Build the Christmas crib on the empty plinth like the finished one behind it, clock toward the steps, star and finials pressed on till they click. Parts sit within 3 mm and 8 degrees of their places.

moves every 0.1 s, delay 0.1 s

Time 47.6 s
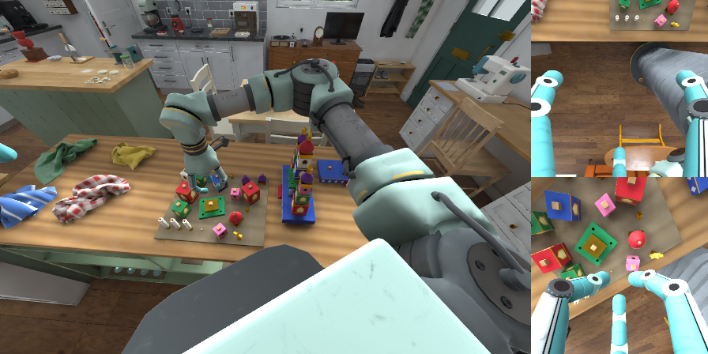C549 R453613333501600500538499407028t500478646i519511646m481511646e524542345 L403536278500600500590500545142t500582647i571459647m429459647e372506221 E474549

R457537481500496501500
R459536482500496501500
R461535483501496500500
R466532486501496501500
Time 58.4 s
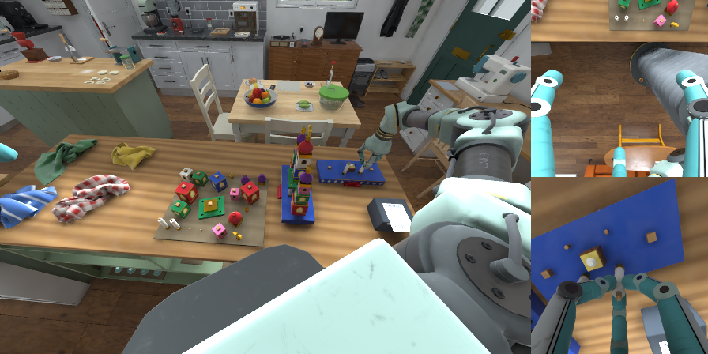C549 R609642389499600501560502420009t500487646i511506646m489506646e610556322 L403536278500600500590500545142t500582647i571459647m429459647e371506222 E474549

R499505498
R499504498
R499502498
hold
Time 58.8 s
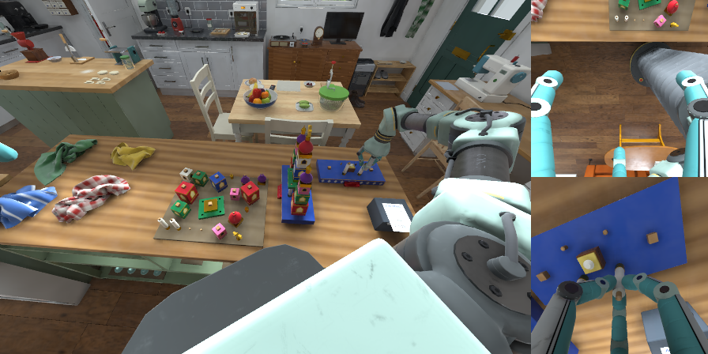C549 R609645389499600501560502420009t500487646i511506646m489506646e609557322 L403536278500600500590500545142t500582647i571459647m429459647e371506222 E474549

hold
hold
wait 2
R498498498
R497498497
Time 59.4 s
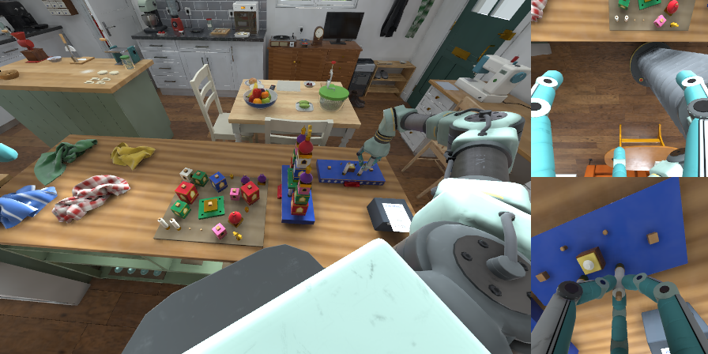C549 R609645389499600501560502420009t500487646i511506646m489506646e609557323 L403536278500600500590500545142t500582647i571459647m429459647e371506222 E474549

hold
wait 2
Rt500510495i488494494m513493493
Rt500502499i497498499m503498499
Rt500499500i501500500m499500500
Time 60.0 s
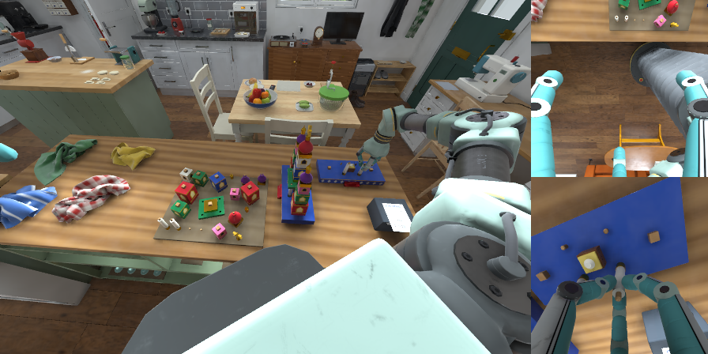C549 R609645388499600501560502420009t500487646i511506646m489506646e609557322 L403536278500600500590500545142t500582647i571459647m429459647e371506222 E474549

Rt500498500i502501500m498501500
Rt500497499i503502499m497502499
Rt500495500i505503500m496503500
Rt500493500i506504500m494503500
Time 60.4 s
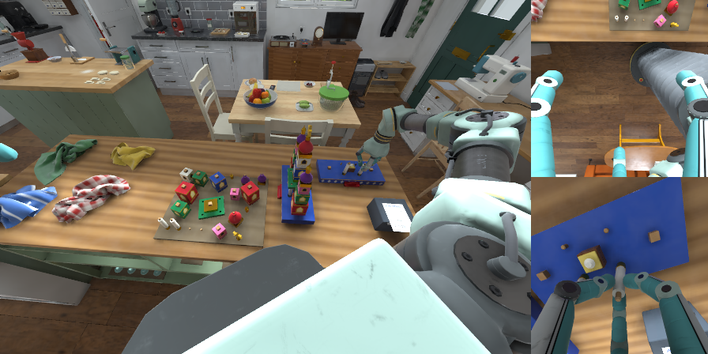C549 R609645388499600501560502420013t500485646i513506646m487507647e610557322 L403536278500600500590500545142t500582647i571459647m429459647e371506222 E474549

Rt500495501
hold
Rm499501500
R499494498
